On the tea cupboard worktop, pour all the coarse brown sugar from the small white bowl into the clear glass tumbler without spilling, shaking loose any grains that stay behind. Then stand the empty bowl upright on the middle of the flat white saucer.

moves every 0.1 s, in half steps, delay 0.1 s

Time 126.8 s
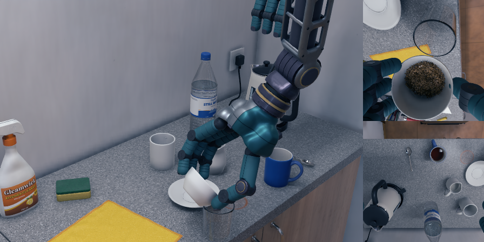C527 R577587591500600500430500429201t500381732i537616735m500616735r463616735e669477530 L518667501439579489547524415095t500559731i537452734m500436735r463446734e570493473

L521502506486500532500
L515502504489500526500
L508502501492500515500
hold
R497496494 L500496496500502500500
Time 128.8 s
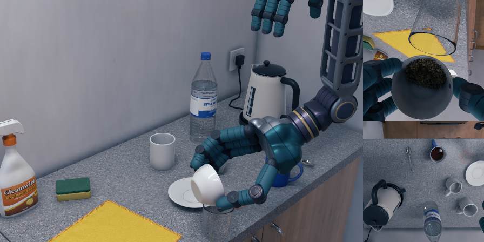C527 R577587591500600500430500429201t500381732i537616735m500616735r463616735e668477530 L523668503415547477538524411095t500559731i537452734m500436735r463446734e593517505

L510502499492500517500
L508502501494502515500
L506502499495502513500
L506502499495502511500
L506500499495500511500
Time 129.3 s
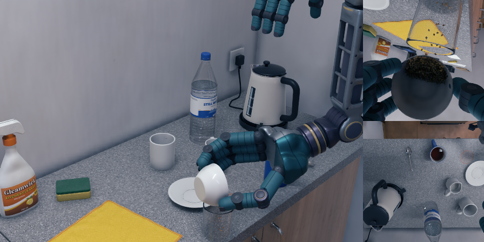C527 R577587591500600500430500429201t500381732i537616735m500616735r463616735e668477530 L525669504409534475534523409095t500559731i537452734m500436735r463446734e602528513

L506500499495500511500
L506500499495500511500
L506500499495502511500
L506498499495502511500
L506500499495500511500
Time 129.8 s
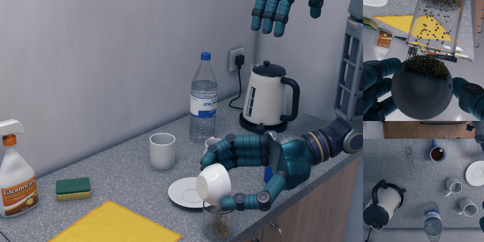C527 R577587591500600500430500429201t500381732i537616735m500616735r463616735e668477530 L526669505407524474532522408095t500559731i537452734m500436735r463446734e608537517

L504500500495500511500
L504500500495500511500
L504498500495500511500
L506500499495500511500
L506500499495502513500
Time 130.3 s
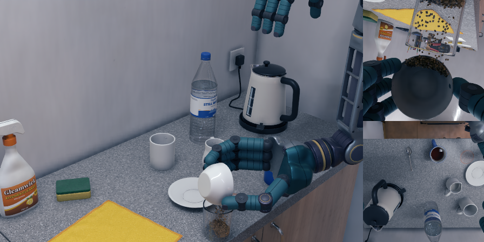C527 R577587591500600500430500429201t500381732i537616735m500616735r463616735e668477530 L527670505405514472530521407095t500559731i537452734m500436735r463446734e613546521

L508500499494502513500
L508500499494502513500
L506500501494500513500
L504500500495500513500
L504500500495500511500
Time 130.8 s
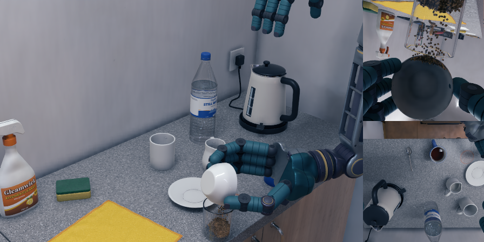C527 R577587591500600500430500429201t500381732i537616735m500616735r463616735e668477530 L529670506404503472528520406095t500559731i537452734m500436735r463446734e619557524

hold
L500498496
L493496495
L493496493
L502496498
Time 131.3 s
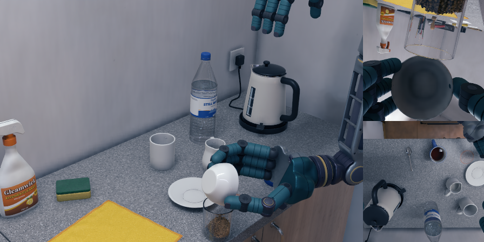C527 R577587591500600500430500429201t500381732i537616735m500616735r463616735e668477530 L529670506404499472527519406095t500559731i537452734m500436735r463446734e619560525

L512496503
L506496499r500511498
L491496493
L495498495
L508498501
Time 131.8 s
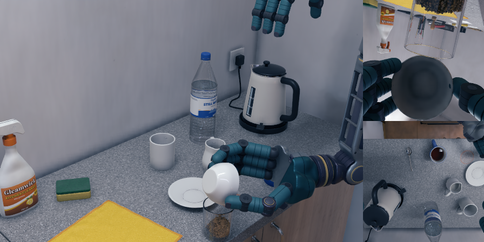C527 R577587591500600500430500429201t500381732i537616735m500616735r463616735e668477530 L529670506404499472527519406095t500559731i537452734m500436735r463446734e620559525

L510494503
L500490496
L493492495
hold
hold
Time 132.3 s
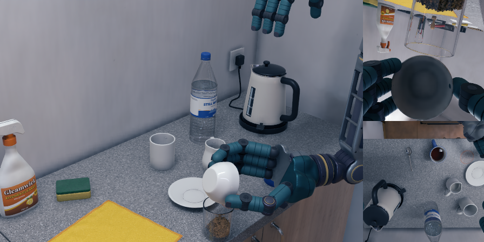C527 R577587591500600500430500429201t500381732i537616735m500616735r463616735e668477530 L529669506404499473527519406095t500559731i537452734m500436735r463446734e620559524

hold
L502486496505498495500
L500476498512498486500
L500466498518496480500
L500462498521494475500e445386462
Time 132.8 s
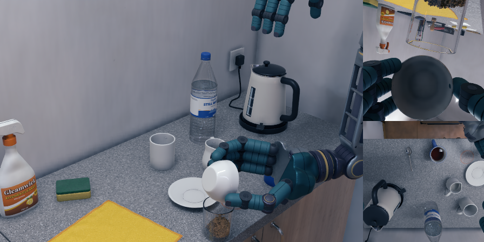C527 R577587591500600500430500429201t500381732i537616735m500616735r463616735e668477530 L529667507404506472529522407095t500559731i537452734m500436735r463446734e617547521

L498462500525492471500e433376450
L494464503525492471500
L495468505525490471500
L495472507525490473500
L493476509523492473500
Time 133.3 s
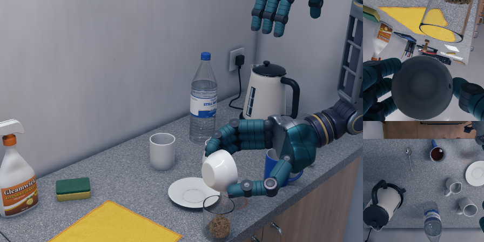C527 R577587591500600500430500429201t500381732i537616735m500616735r463616735e668477530 L529660508413540472543533416095t500559731i537452734m500436735r463447734e601516506

L489478511523492473500
L488482514523492473500
L488486516525492471500
L486490520525494471500
L485490522525494473500
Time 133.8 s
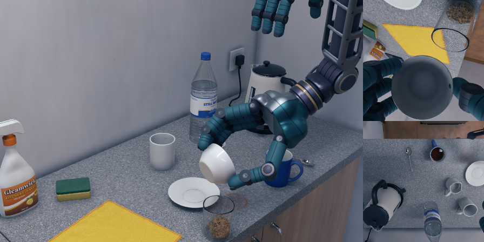C527 R577587591500600500430500429201t500381732i537616735m500616735r463616735e668477530 L527657512426564477556537426095t500559731i537452734m500436735r463447734e584498486

L483494524525494473500
L481498528525494471500
L480504531525494471500
L480508533525494471500
L480512533527494471500
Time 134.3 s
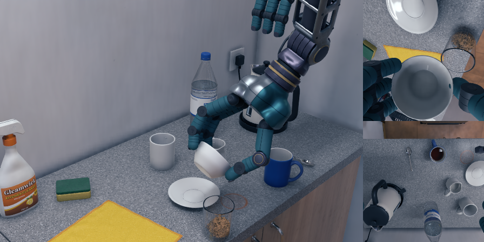C527 R577587591500600500430500429201t500381732i537616735m500616735r463616735e669477530 L523659520446584489569536437095t500559731i537452734m500436735r463447734e568491469

L478514533527494471500
L476518535527494471500
L478524537527494471500
L478530535527494471500
L478534535529494470500
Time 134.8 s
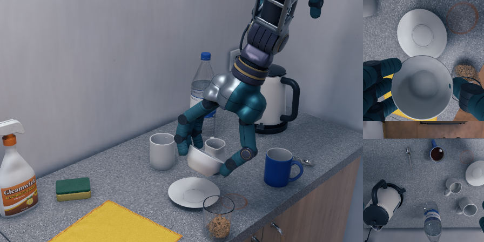C527 R577587591500600500430500429201t500381732i537616735m500616735r463616735e669477530 L518666532473596508582527450095t500559731i537452734m500436735r463447734e552494458

L478540531529494470500
L479546529527494471500
L483552524527494473500e409564465
L484556520527494473500e409572463
L488558516527494473500e406580455
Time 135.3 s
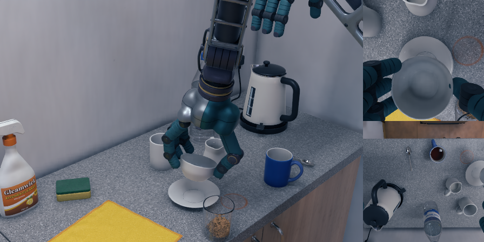C527 R577587591500600500430500429201t500381732i537616735m500616735r463616735e669477530 L514678540494597525589517459095t500559731i537452734m500436735r463447734e530507449

L489558509525494475500e403590447
L492548503520496481500e417582450
L498534498514498486500e438568455
L504516500509498493500
hold
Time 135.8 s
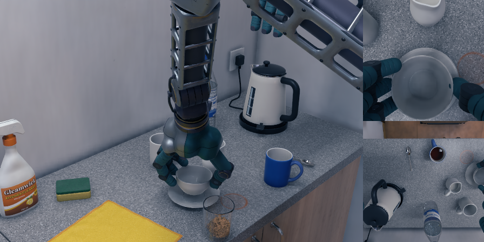C527 R577587591500600500430500429201t500381732i537616735m500616735r463616735e669478530 L512690542509591540593507464095t500559731i537452734m500436735r463446734e514523439

hold
hold
L502498498
hold
hold
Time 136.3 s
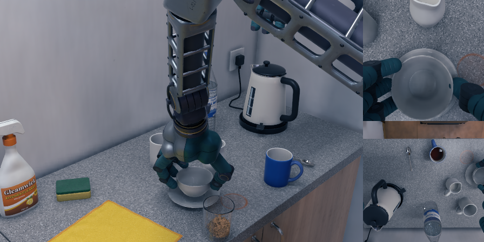C527 R577587591500600500430500429201t500381732i537616735m500616735r463616735e669478530 L512691542509591541593507464095t500559731i537452734m500436735r463446734e514523439

L504496500
hold
hold
hold
L502498498
